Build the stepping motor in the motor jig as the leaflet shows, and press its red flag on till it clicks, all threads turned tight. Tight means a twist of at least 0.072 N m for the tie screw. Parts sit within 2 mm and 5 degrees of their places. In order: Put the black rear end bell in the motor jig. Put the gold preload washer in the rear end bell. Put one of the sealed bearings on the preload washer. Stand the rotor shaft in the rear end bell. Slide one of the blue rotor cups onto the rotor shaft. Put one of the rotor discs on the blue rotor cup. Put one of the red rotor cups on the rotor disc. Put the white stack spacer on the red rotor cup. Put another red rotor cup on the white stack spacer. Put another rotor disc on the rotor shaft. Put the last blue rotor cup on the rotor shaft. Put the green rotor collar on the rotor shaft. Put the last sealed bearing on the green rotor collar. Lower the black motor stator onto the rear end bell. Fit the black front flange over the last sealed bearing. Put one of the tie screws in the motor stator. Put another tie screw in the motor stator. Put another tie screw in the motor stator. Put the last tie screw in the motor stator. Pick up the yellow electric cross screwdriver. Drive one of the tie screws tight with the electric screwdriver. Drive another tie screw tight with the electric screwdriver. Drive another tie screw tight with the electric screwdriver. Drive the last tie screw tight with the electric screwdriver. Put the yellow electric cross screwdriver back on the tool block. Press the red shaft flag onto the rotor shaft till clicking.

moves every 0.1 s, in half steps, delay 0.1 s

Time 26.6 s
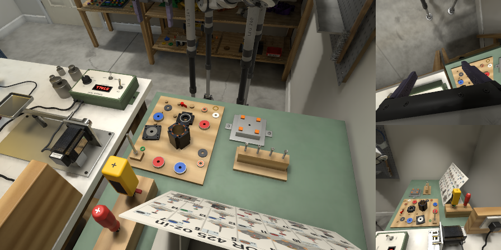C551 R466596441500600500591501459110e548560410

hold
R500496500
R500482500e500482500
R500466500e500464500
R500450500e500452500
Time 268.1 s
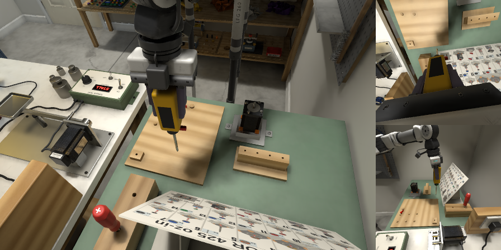C551 R482586322497599483598500480042e547544399

R417518429499512502500
R418522432499510502500
R423524436498508499500
R436526448
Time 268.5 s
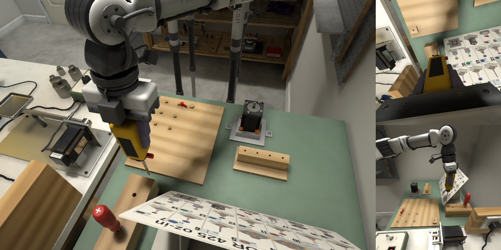C551 R465590308495599484596500473042e526548388

R453526461
R476524476
R493520489
R501510498
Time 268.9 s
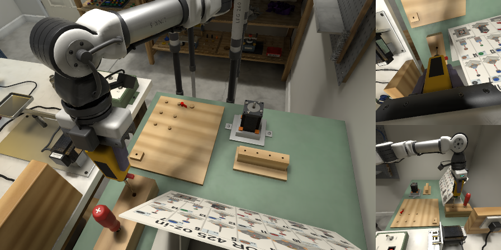C551 R456596301496599483596500472042e511552384

hold
hold
hold
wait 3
R504498507
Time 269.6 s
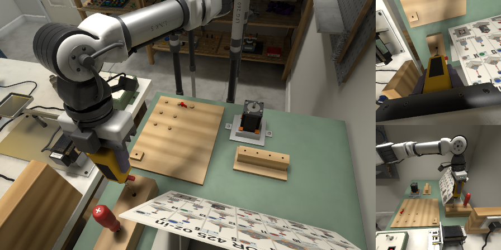C551 R456597301495598483596500472042e511553384

R509500513
R509504511
R503510505
R499516502
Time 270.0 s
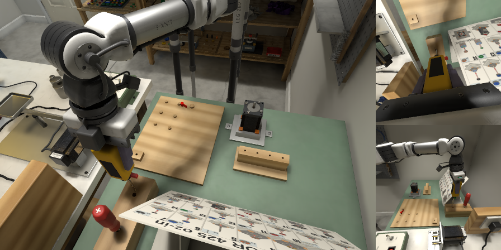C551 R457598303495598483596500472042e514552385

R499514502
R500514500
R500514500502500501500
hold
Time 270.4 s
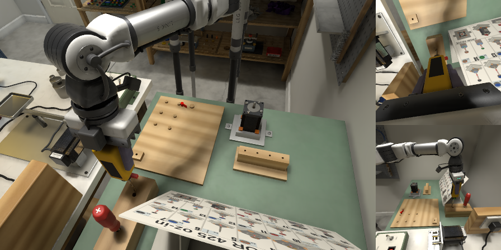C551 R457598303495598482596500472042e515553385

R500514500
hold
hold
hold
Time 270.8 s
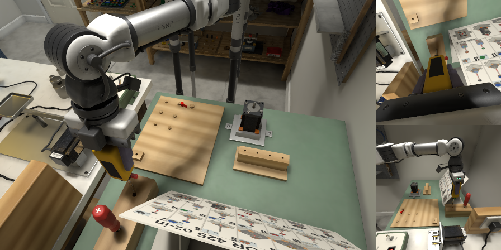C551 R457598303495598482596500472042e515553385

hold
hold
hold
hold
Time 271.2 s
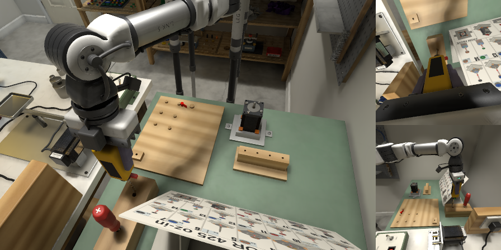C551 R457598303494598483596501472042e515553385

R502514499
hold
hold
hold
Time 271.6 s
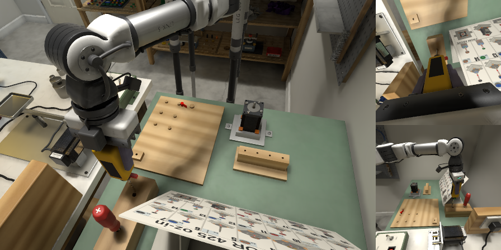C551 R457598303494598483596501472042e515553385

hold
hold
hold
hold
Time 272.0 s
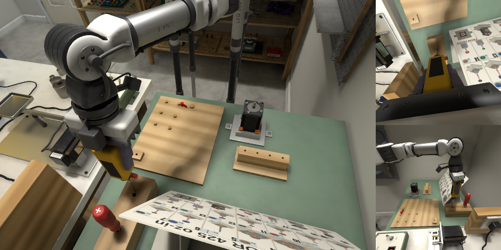C551 R457598303494598483596501472042e515553385

hold
hold
hold
hold
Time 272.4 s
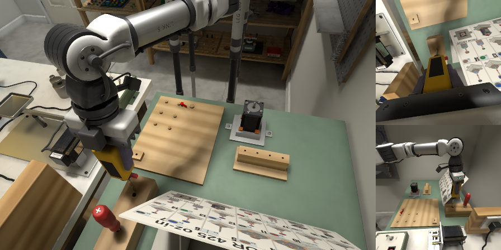C551 R457598303494598483596501472042e515553385

hold
hold
hold
hold
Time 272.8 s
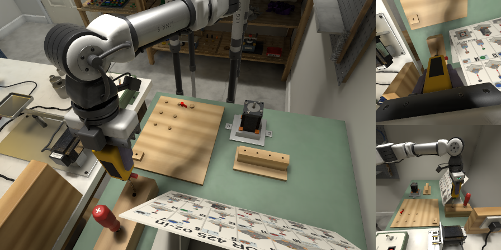C551 R457598303494598483596501472042e515553385

hold
R502506499
R501498496
R500494494
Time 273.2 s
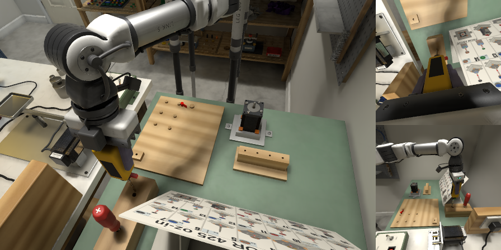C551 R457598303495598483596501472042e515553385

R495492490
R495498490
R496508493
R499520496
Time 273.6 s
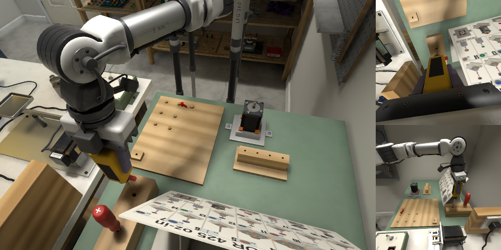C551 R456598301495599483596500472042e512553384

R501528498
R502540501
R502554501
R500554500
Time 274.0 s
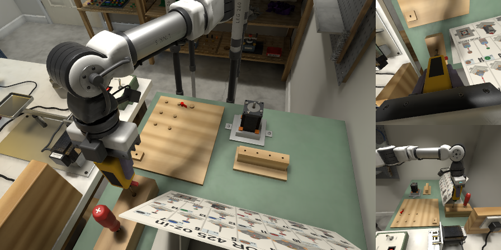C551 R456605301495598483596500472042e512556384

R500544500
R500530500
R500520500
hold
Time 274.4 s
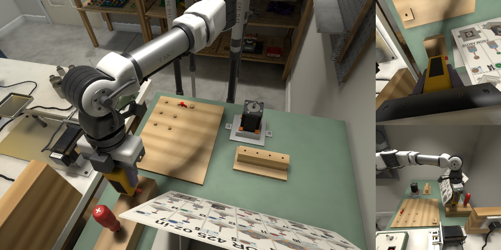C551 R456614301495599484596500472042e514561383

hold
hold
R502504501500500500510
R502504501500500500509
hold
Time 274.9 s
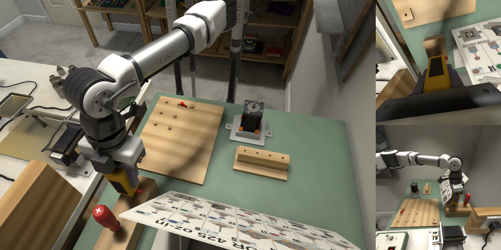C551 R456614301495598483596500472042e514561383

hold
hold
hold
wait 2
R498488499
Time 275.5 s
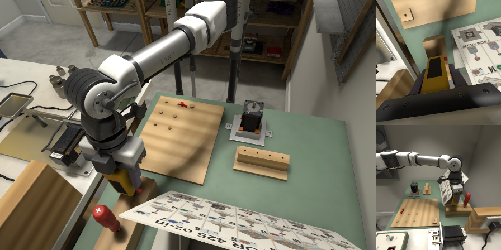C551 R456615301495598483596500472051e514561383

R498472499
R500446500
R502426501
R500416500
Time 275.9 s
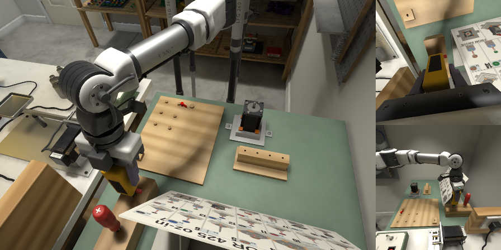C551 R456609301495599483596500472051e513559383

R499420504500498500470
R505442518500492500500
R513466539502482499500
R524494566504468499500
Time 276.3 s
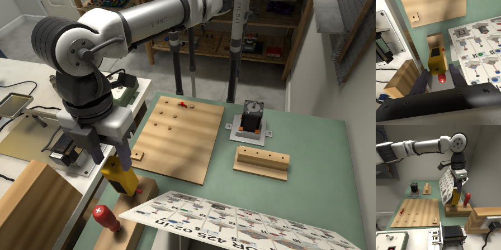C551 R456594302495598483596500474051e512551385

R530514588506458500500
R535530600508452500500
R536538604508450500500
R534546604508450500500
